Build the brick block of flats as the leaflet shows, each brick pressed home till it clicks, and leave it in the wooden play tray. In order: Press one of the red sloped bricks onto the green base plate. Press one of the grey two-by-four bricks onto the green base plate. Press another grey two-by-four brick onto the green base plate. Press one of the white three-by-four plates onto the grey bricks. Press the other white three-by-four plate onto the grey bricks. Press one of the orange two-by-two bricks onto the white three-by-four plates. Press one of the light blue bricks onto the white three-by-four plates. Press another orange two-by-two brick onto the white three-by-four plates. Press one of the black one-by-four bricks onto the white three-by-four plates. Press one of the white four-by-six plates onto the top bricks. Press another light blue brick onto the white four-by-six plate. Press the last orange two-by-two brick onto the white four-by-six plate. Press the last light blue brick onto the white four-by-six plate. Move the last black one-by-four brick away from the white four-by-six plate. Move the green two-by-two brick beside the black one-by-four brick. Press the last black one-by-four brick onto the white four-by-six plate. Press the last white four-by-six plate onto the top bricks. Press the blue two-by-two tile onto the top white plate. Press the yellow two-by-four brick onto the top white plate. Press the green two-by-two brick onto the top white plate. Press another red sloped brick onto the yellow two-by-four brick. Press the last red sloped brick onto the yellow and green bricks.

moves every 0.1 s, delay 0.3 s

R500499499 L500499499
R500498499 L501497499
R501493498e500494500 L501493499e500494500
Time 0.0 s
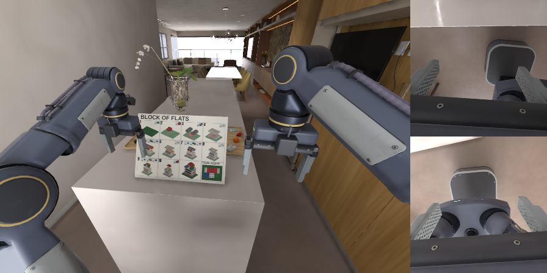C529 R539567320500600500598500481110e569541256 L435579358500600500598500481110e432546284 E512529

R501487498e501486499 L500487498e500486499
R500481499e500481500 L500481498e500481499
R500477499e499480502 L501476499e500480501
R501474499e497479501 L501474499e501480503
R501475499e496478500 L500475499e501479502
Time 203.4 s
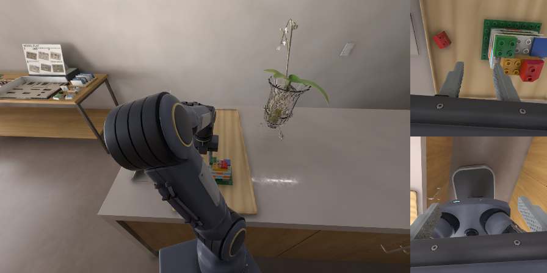C544 R602563235500600500525500403110e557536179 L498637354500600499600500492042e482537289 E576544

L483510501500460500500
L483511501500460500500
L484512501500460500500
L485513501500460500500
L486514502500460501500
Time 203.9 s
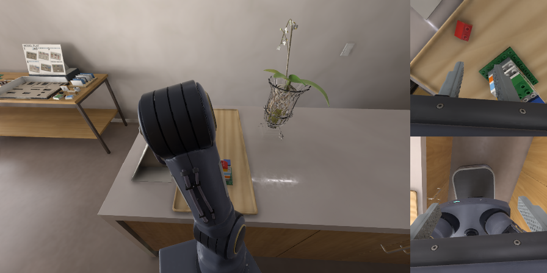C544 R602563235500600500525500403110e557536179 L488643355500600500572500570042e491535294 E576544

L487514501500461501500
L488515501500461500500
L490515500500463500500
L493515500501467500500
L496513500501476500500
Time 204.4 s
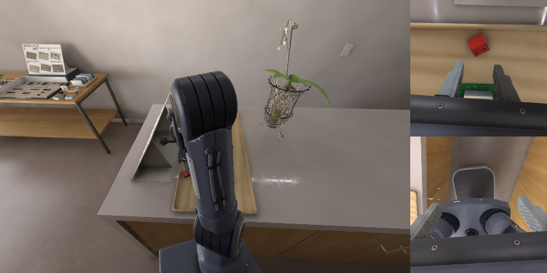C544 R602563235500600500525500403110e557536179 L480651356500600499503501600042e499536304 E576544

L497511499500484500500
L499506499500492500500
hold
hold
hold
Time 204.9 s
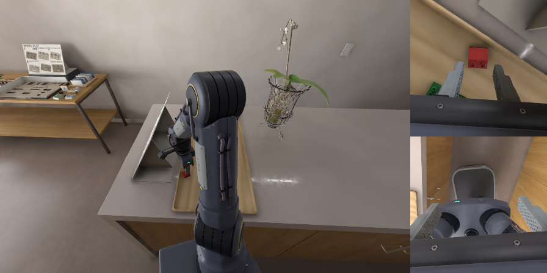C544 R602563235500600500525500403110e557536179 L477658357500600500457501590042e504539315 E576544

hold
L500506498
L500513498
L500517499
L500518499
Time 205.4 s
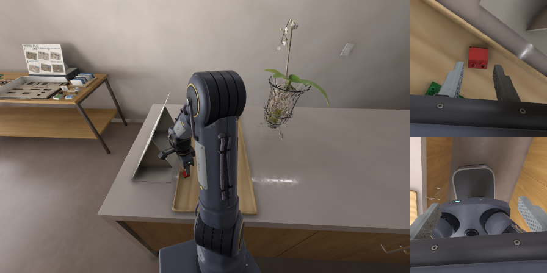C544 R602563235500600500525500403110e557536179 L477659357500600500455500590042e504539316 E576544

L499512499
L500506499
hold
hold
L499499499500500500460
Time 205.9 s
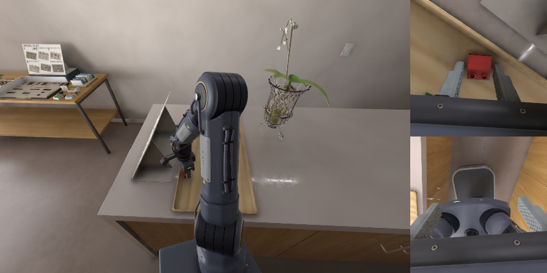C544 R602563235500600500525500403110e557536179 L477667356500600500455501590042e508544324 E576544

hold
hold
hold
hold
hold
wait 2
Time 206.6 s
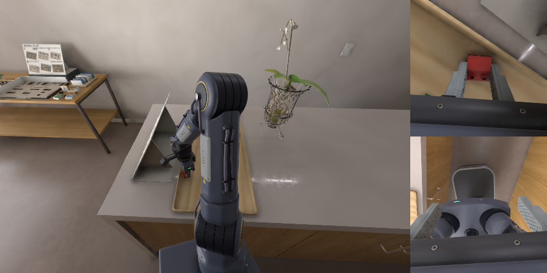C544 R602563235500600500525500403110e557536179 L477668356500600500455501590031e508544325 E576544

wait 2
L500497499
L500487499
L500475499
L506466498500505500500
L513463497500510500500
L524461495500514500500
L533462493500516500500
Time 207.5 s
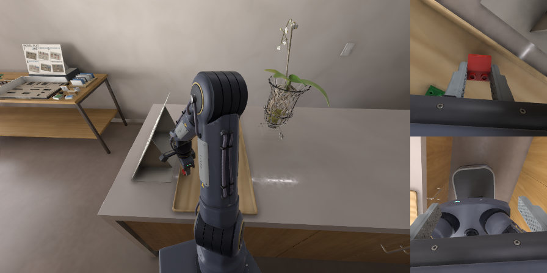C544 R602563235500600500525500403110e557536179 L478660356500600500456500590031e506541319 E576544

L540465493500517500500
L544470493499517500500
L545476492499517500500
L542483493499515499500
L533492494499511499500
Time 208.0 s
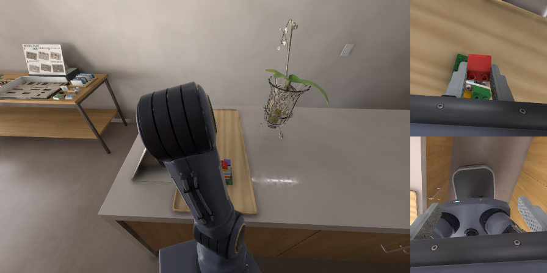C544 R602563235500600500525500403110e557536179 L495640354500600500484500599031e491535292 E576544

L522500496500507499500
L511502497500504499500
hold
L500500499
hold
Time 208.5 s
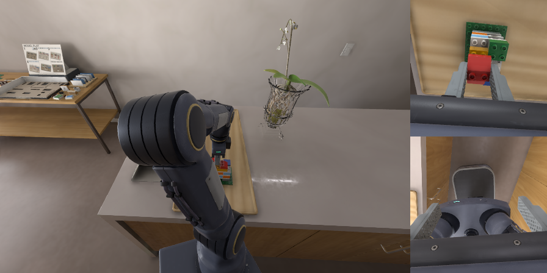C544 R602563235500600500525500403110e557536179 L512634352500600500504500600031e487536289 E576544

hold
L499502499
L499506499500500499500
L499509499
L500510499
L500509499
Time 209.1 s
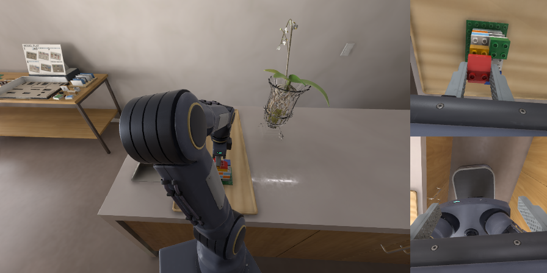C544 R602563235500600500525500403110e557536179 L513635351500600499505501600031e487536290 E576544

L500507499
L500505499
L500505500
L500509499
L500513499
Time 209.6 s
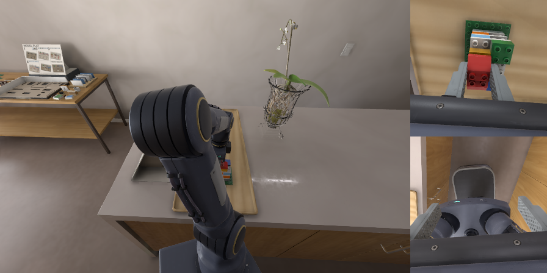C544 R602563235500600500525500403110e557536179 L513640351501600499506501600031e489536292 E576544

L500510499
hold
hold
L500505499
L500501499500500500510
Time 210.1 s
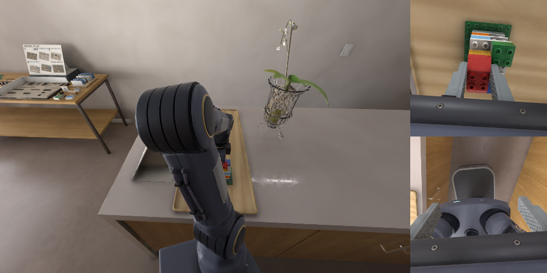C544 R602563235500600500525500403110e557536180 L513642352501600500505500600031e490536295 E576544

L499500499500500500508
hold
hold
L500497499
L500487499
L500477500500502500528
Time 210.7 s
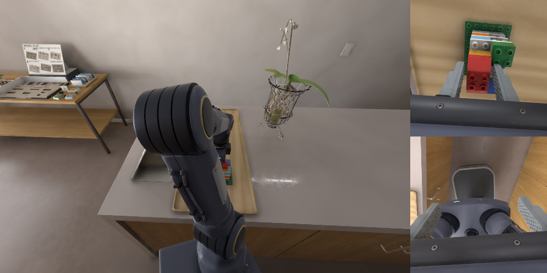C544 R602563235500600500525500403110e557536179 L513642351501600499505501600041e490536294 E576544

L499475500500510500500
L499477499500520500500
L499476499500528500500
L500475499500533500500
L499475498500535500500e481507495
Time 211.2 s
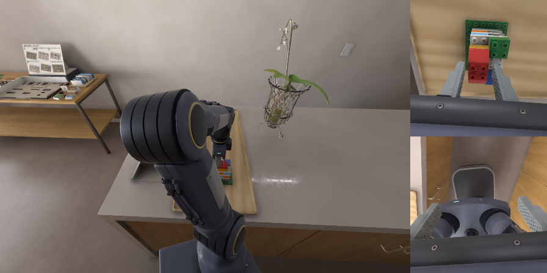C544 R602563235500600500525500403110e557536179 L513634352501600500512500599039e487536289 E576544

L499474498500535501500
L499474498500534500500
L500475498500534500500
L499477498500532500500
L499479498500529500500
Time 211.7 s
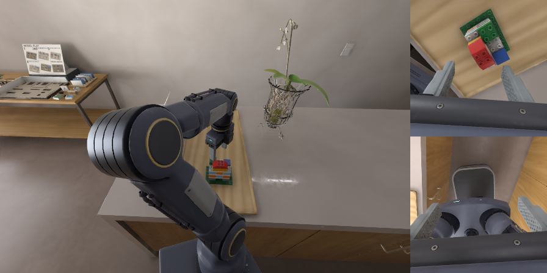C544 R602563235500600500525500403110e557536179 L513621351500600500567500574067e478539285 E576544

L499483498500522500500
L500488498500515500500
L500494499500507500500
L500498499500502500500
hold
